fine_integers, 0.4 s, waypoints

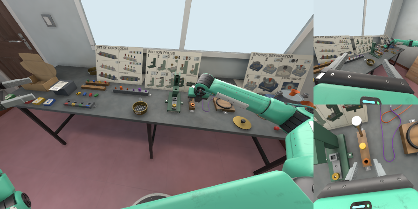R 633 -361 83, 39 -15 -91, -35 -94 0, 48. L 568 394 329, 49 -87 -7, -87 -49 -7, 110. Camera 135 -15 587, 70 -13 -70, -19 -98 0
63334,-36098,8318,29482,-5340,6482,4797,56787,39408,32861,16243,-10223,15744,11000

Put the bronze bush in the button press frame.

64017,-36410,4525,29540,-5211,6357,4851,56835,39407,32840,16235,-10216,15742,11000
